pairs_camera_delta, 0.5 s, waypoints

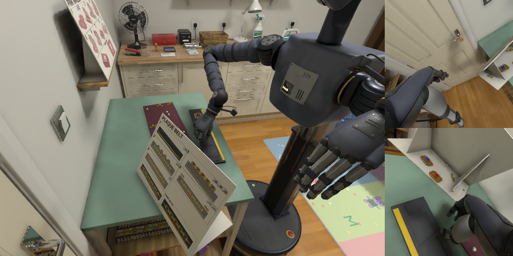R 56 58 973, -3 78 62, -73 41 -54, 15, tips 14 26 124, 15 68 125, 7 44 74, -10 40 66, -21 39 59. L 249 84 375, -3 78 62, 93 -21 31, 96, tips 15 12 123, 21 -106 124, 4 -106 125, -13 -107 122, -28 -104 102. Base. Camera 718, 3 -78 -62

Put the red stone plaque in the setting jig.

R: position x=+0 y=+73 z=-95 rotation rx=+0.1 ry=-9.7 rz=-7.7 grip=+1 thumb thumb_x=+0 thumb_y=+0 thumb_z=+0 index index_x=+0 index_y=+0 index_z=+0 middle middle_x=+0 middle_y=+0 middle_z=+0 ring ring_x=+0 ring_y=+0 ring_z=+0 little little_x=+1 little_y=+0 little_z=+0 | L: position x=+0 y=+0 z=+0 rotation rx=+0.1 ry=+0.0 rz=+0.0 | base forward=+0 left=+0 turn_left=+0.0
